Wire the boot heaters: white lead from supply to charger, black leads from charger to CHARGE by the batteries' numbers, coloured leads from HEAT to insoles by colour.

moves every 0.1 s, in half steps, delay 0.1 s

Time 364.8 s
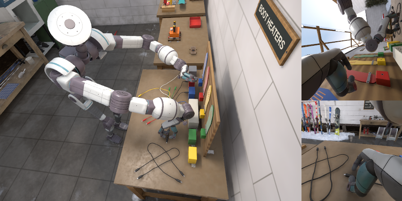C551 R500779381490587451403501523010t524536633i526580636m509555593e435687398 L558720464573506432553558563011t524464633i526420636m509446593e464723606

R501524494
R501518498
hold
R499508502
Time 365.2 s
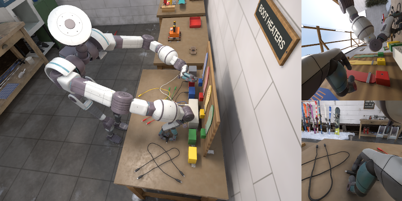C551 R501783380490587451403501523010t524537633i526580636m509555593e436691399 L558720464573506432553558563011t524464633i526420636m509446593e464723606

Ri499500500
R500506500
Rt499500501
Rt499502501i500497500
Rt499504501i500495500
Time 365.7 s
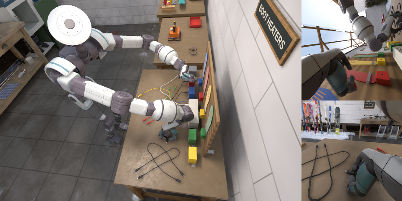C551 R501784380490587451403502523010t525537633i526580635m509555593e436691399 L558720464573506432553558563011t524464633i526420636m509446593e464723606

hold
Ri501495500
Rt499503500i501495500
Rt499503500i501495500
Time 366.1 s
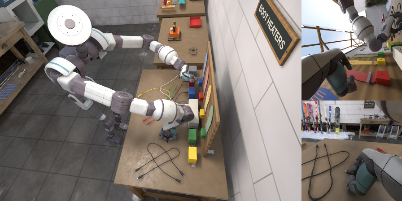C551 R501783380490587451403502523005t525539633i527574635m509555593e436691400 L558720464573506432553558563011t524464633i526420636m509446593e464723606

Rt499504500i500495500
Rt499504500i500495500
Rt499504500i499500500
Rt499502499i500498498
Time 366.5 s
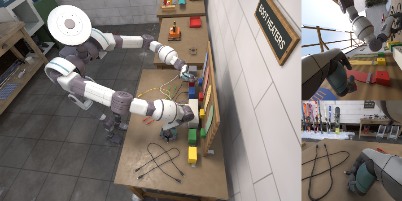C551 R501783380490587451403502523001t525540633i527569636m509555593e436691399 L558720464573506432553558563011t524464633i526420636m509446593e464723606

Rt499507497i501494496m500500497
Rt500511495i502489494m500499496
R497500501i502489494
R497492501t500512495i502489494m500500496
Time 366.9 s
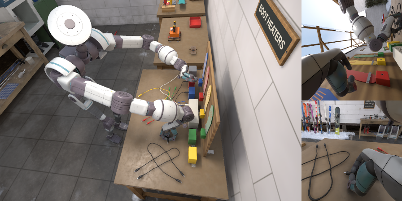C551 R501784380490587451403502523000t525541632i528568635m509554590e436691399 L558720464573506432553558563011t524464633i526420636m509446593e464723606

R500476504m500500496
R505460509t501509497i502492496m500500496
R505454513t501505498i501495498m500500496
R503458512m500500496
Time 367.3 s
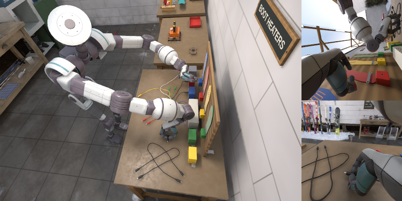C551 R501778381490587451403502523000t524542633i528568635m509554585e435688398 L558720464573506432553558563011t524464633i526420636m509446593e464723606

R502470510m500500496
Rm500500496
hold
Rt501505498m500501498
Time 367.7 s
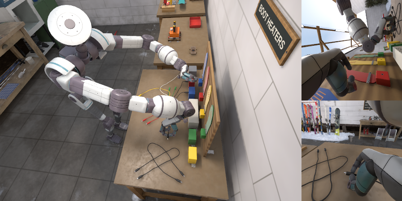C551 R501773383490587451403502523000t524542633i528568635m509554580e435684397 L558720464573506432553558563011t524464633i526420636m509446593e464723606

hold
R503488508
R507470523
R513446545501494498500
R518426567500484496500
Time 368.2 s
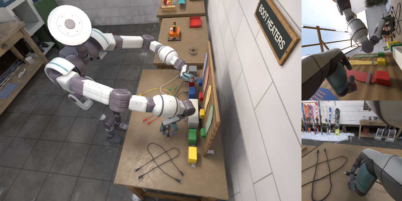C551 R502771385490587451403501523000t525542633i528568635m509555579e436682398 L559720464573506432553558563011t524464633i526420636m509446593e464723606

R520420579500468491500t501506498i501494497
R517432580502448486500t501507497i501493496e488402492
R513454569506432483500t501508497i501492496e481404483
R510468557508426482500t502510496i502491495
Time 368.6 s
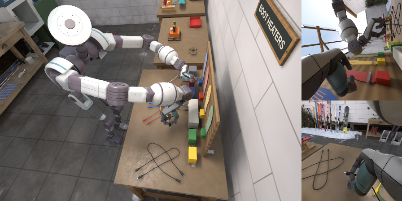C551 R506756400506587451400508501000t525542633i527568635m509555579e435667398 L559720464573506432553558562011t524464633i526420636m509446593e464723606

R511480549510424483500t502511495i502490494e464438458
R511490544514424484500t502512495i502489494e459474440 Le500502500
R512500542515424485500e455488434
R516504538517424486500t502513495i503488494
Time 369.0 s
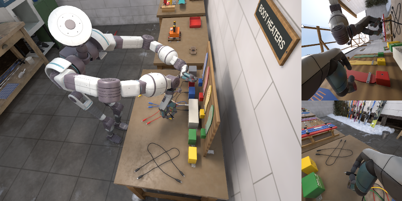C551 R510751412540586469416521451000t525542633i527568635m509555579e429654390 L558720464573506432553558562011t524464633i526420636m509446593e464723606

R520514538518424488500
R525526537521424492500
R536546538520432494500t502513494i499487492
R550570535515446496500
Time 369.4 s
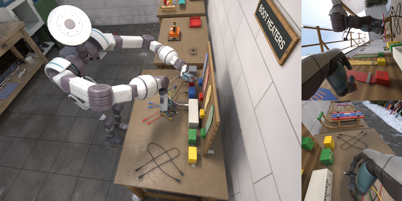C551 R515753422554584505454535418000t525542634i533568636m509555579e420653378 L558720464573506432553558563011t524464633i526420636m509446593e464723606

R559588529510464498500e520560509
R563594517e533564528
R552580506503496499500t506513493e534558533
R536556498e523542523
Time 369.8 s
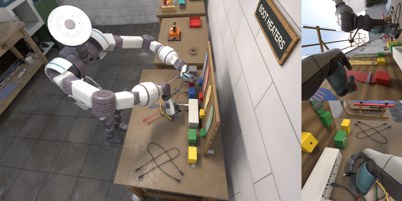C551 R526768429551582526479541411000t522542634i536564634m509555579e423664379 L558720464573507432553558563011t524464633i526420636m509446593e464723606

R520530496
R507516494t507514492i494489493
R503502497t507512493i494491494
Rt505508496i494494497m500501499
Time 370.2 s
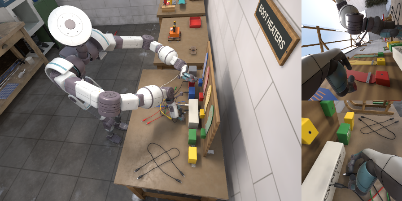C551 R531776429551582527480542412000t523542634i535565635m509555579e426670382 L558720464573506432553558563011t524464633i526420636m509446593e464723606

Rt503507497i497495497
hold
Rt501507497i500495497
hold
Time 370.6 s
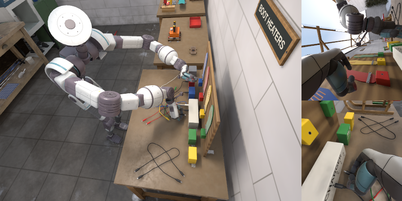C551 R531776429551582527479542412000t526542634i527568636m509556578e426670382 L559720464573506432553558563011t524464633i526420636m509446593e464723606

hold
R502500501501498503500
R504500502503494508500
R505498502504488515500
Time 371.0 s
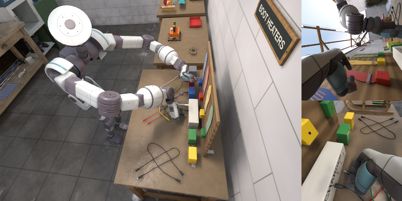C551 R531776429551582527479542412000t526542634i527568636m509556578e426670382 L558720464573506432553558563011t524464633i526420636m509446593e464723606

R505496502503484519500
R505496502503484519500
R505498502503486519500
R505498502502490514500
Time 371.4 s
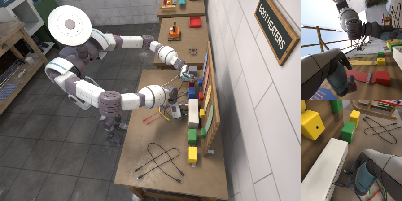C551 R532776429538586533483542411000t526542634i527568636m509556578e427671384 L558720464573506432553558563011t524464633i526420636m509446593e464723606

R505498502501494507500
R502500501
hold
hold
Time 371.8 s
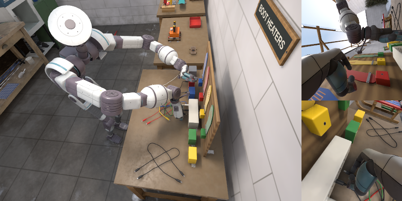C551 R532776430531588536485542410000t526542634i527568636m509556578e428672385 L559720464573506432553558563011t524464633i526420636m509446593e464723606

hold
R504500500
R510500498500498500500
R514500498
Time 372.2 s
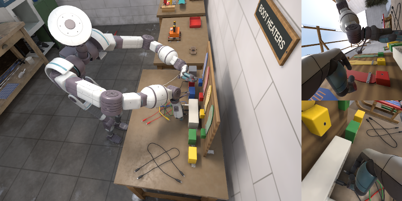C551 R533776430531588536485542410000t526542634i527568636m509556578e428672385 L558720464573506432553558563011t524464633i526420636m509446593e464723606

R514500498
R514500498
R513500499
hold
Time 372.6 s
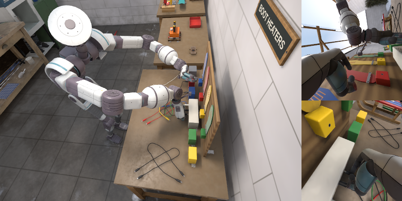C551 R535776429530588536486542410000t526542634i527568636m509556578e429673387 L558720464573506432553558563011t524464633i526420636m509446593e464723606

hold
Ri501493496m500500501
Rt502509496i502492495
R503500499t502512494i502489493m500499501
R507500499t503520489i504482488m500499502
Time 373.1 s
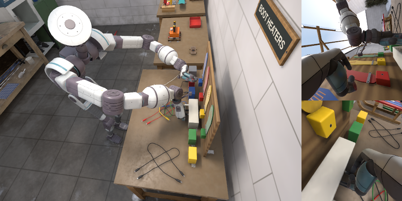C551 R536776429530588536486542410000t525542634i527568636m509556579e430673387 L558720464573506432553558563011t524464633i526420636m509446593e464723606

R512500499t504528483i506475481m500499501
R513500499
R514500498t505529483i507474481m500501499
R517500497
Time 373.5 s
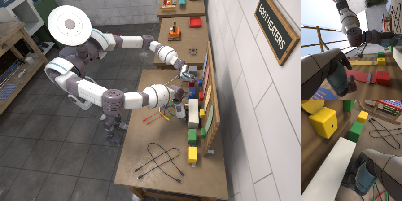C551 R537776429530588536486541410000t525543633i527568636m509555580e430674388 L558720464573506432553558563011t524464633i526420636m509446593e464723606

R514500498
R512500497i507473479
hold
hold
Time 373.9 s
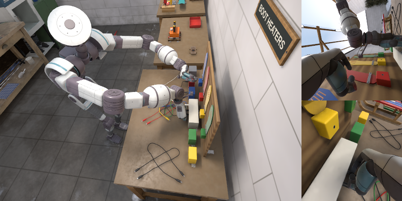C551 R538776429530588536486541410000t524544634i527568637m509556579e431674389 L558719464573506432553558563011t524464633i526420636m509446593e464723606

Rt504527483
R510500498
R504500500
R498500499
R496500500
hold
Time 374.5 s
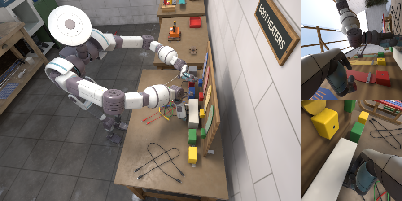C551 R538776429531588536486542410000t524544634i527568637m509556579e430674388 L559720464573506432553558563011t524464633i526420636m509446593e464723606

hold
hold
R502500501t502515492i503485491
R504500500t499500500i500499500
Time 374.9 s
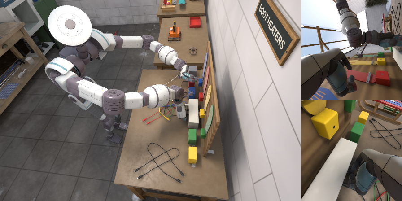C551 R538776429531588536486541410000t524544634i527568637m509556579e430674388 L559720464573506432553558563011t524464633i526420636m509446593e464723606

R502494496t500499500i500501500
R501486494t500499500
R499476488t501499499i500501499
R496468485t500499499 L497500501
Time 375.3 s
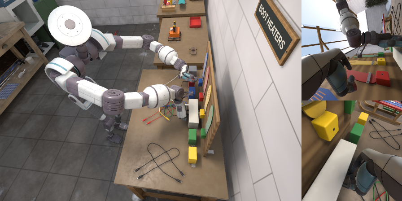C551 R538774428530588536486542410000t524542634i527569637m509556579e430673388 L558720464573506432553558563011t524464633i526420636m509446593e464723606

R492462488t500496499i499506499m500499505e490468489 L488500503
R488460492t500493500i499509499m500500507e490468489 L473500506
R477448497t500493500i499510499m500500507 L452500509
R466438498t500496500m500500507 L436502511
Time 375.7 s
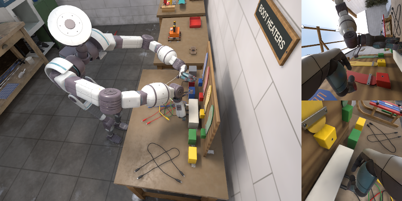C551 R536766426531588536486541410008t524538633i527576636m509556584e428668385 L555720465573507432553558563011t524464633i526420636m509446593e463723607

R457438507t500499500m500499506 L432498509498500499500
R456448511t500501500m500499505 L439498508
R466468511m500499503 L456500505
R480482506i500499500 L474500504
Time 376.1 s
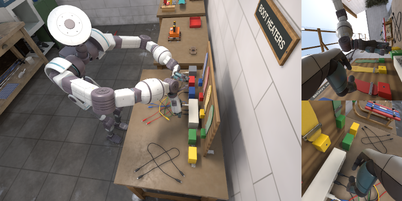C551 R528754427531588536486541410012t524536633i526581635m509555591e423659379 L542720466574506433552558563011t524464633i526420636m509446593e457727614

R491494505m500500501
L498502499
R500500500
hold
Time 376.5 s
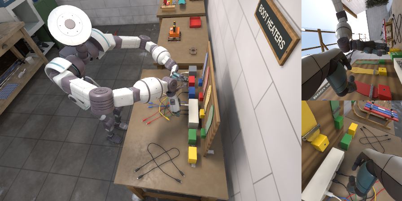C551 R526753428531588536486541410011t524536633i526580635m509554593e421657378 L540720467573506432553558562011t524464633i526420636m509446593e455728616

hold
hold
hold
L499502502
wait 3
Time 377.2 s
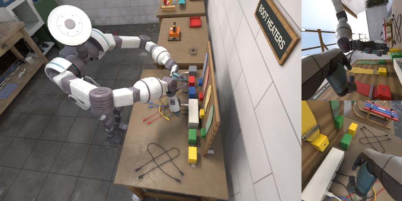C551 R526753428530588536486542410011t524536633i526580635m509555593e421657378 L540720467573506432553558562011t524464633i526420636m509446593e455728616

B501498500
B502492500
B504484500
L500500496 B506476500
B508470500
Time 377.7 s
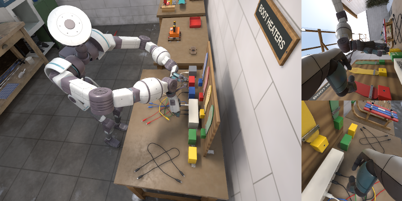C551 R525753426530588536486541410011t524536633i526580635m509555593e421657375 L539720465573506432553558562011t524464633i526420636m509446593e454728613

B509467499
B509468499
B509471500
B507475501
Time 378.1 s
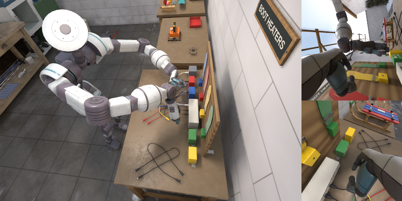C551 R523753411531588536486542410011t524536633i526580635m509555593e419657362 L538720450573506432553558562011t524464633i526420636m509446593e453728599

B505482500
B502491500
hold
hold
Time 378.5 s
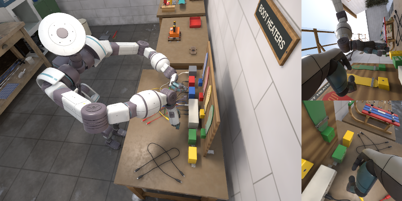C551 R523753403530588536486542410011t524536633i526580635m509555593e418657354 L537720442573506432553558562011t524464633i526420636m509446593e452728591

hold
hold
hold
hold
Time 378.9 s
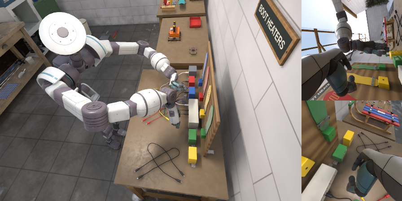C551 R523753405530588536486541410011t524536633i526580635m509555593e418657354 L537720443573506432553558562011t524464633i526420636m509446593e452728592

hold
hold
hold
hold
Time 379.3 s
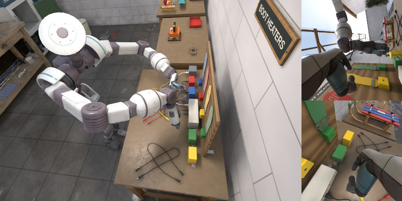C551 R523753404530588536486542410011t524536633i526580635m509555593e418657354 L537720443573506432553558562011t524464633i526420636m509446593e452728592

R487500481
R471500461498506499500
R453500438494526499500
R444502429489548500500
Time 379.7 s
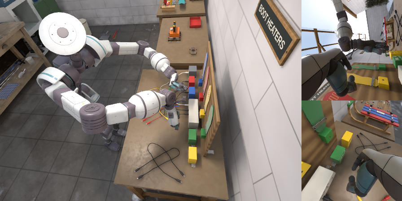C551 R520753400531588535485541410011t524536633i526580635m509555593e416657351 L537720443573506432553558562011t524464633i526420636m509446593e452728592

R442502428486562502500e490482493
R450502436483566503500
R454502440482570507500
R455506443483570508500
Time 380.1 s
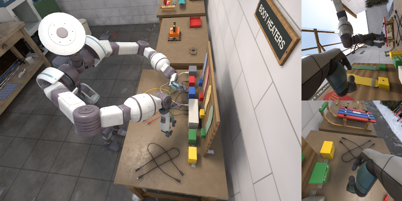C551 R510753385541590514451534420011t524536633i526580635m509555593e412653348 L537720443573506432553558562011t524464633i526420636m509446593e452728592

R455506443484572511500
R458506442486572511500e519512517
R460504443487572514500
R462504443489572515500
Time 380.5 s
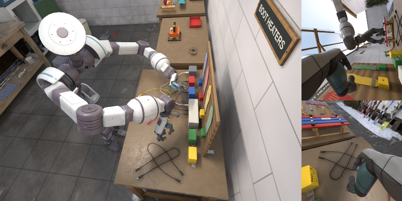C551 R500755372535593485416524451010t524536633i526580635m509555593e414655350 L537720443573506432553558562011t524464633i526420636m509446593e452728592

R459506445491572516500
R460510443493572516500
R461508441494570517500
R459510440498570519500
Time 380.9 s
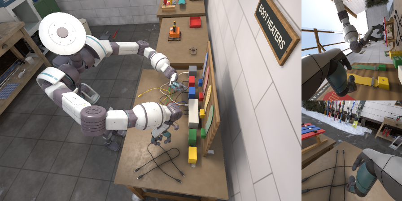C551 R491756360513594467401513497010t524536633i526580635m509555593e416661350 L537720443573506432553558562011t524464633i526420636m509446593e452728592

R458510437499570517500e495542487
R456514437502570516500e490542483
R455514434503568517500
R452516430504568515500
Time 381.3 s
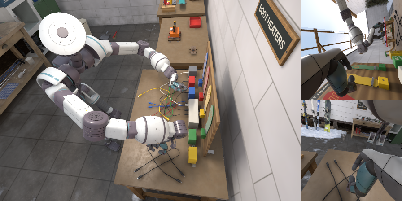C551 R481758347484593468411501545010t524536633i526580635m509555593e415669348 L537720443573506432553558562011t524464633i526420636m509446593e452728592

R447522426505566513500
R445528423506560511500
R443538426506542507500
R448544435505524504500
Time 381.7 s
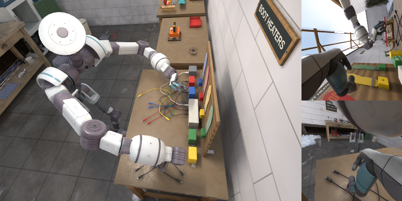C551 R470762333464592485441490580010t524536633i526580635m509555593e409680341 L537720443573506432553558562011t524464633i526420636m509446593e452728592

R462540457
R481530478500502500500
R494516495
R498506499
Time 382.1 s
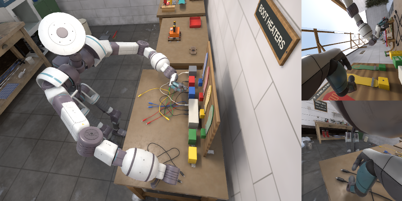C551 R462770323461592491451487586010t524536633i526580635m509555593e404686337 L537720443573506432553558562011t524464633i526420636m509446593e452728592

hold
hold
R495504496
R488510492500502500500
